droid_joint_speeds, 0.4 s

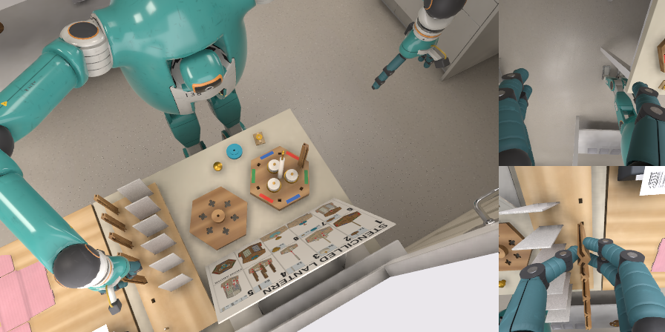R joints 107 75 -98 77 -70 84 -69, 530 -392 1030, 0 0 -100, -2 -100 0, 1, tips 0 -9 145, 12 9 146, -12 9 147. L joints 90 96 -63 97 -74 101 -65, 416 432 1107, 0 0 -100, 0 -100 0, 126, tips 0 75 145, 12 -74 147, -12 -74 147. Torso joints 476. Base. Camera 733 -149 1885, -33 15 -93, 47 88 -3

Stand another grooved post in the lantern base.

[0.45, -0.05, 0.00, -0.20, 0.12, 0.48, 0.46, 1.00, 0.000, 0.000, 0.000, 0.000, 0.000, 0.000, 0.000, 0.000, 0.000, 0.00, 0.00, 0.00, 0.00, 0.00, 0.00, 0.00, 0.00, 0.000, 0.000, 0.000, 0.000, 0.000, 0.000, 0.000, 0.000, 0.000, 0.000, 0.000, 0.000, 0.000]
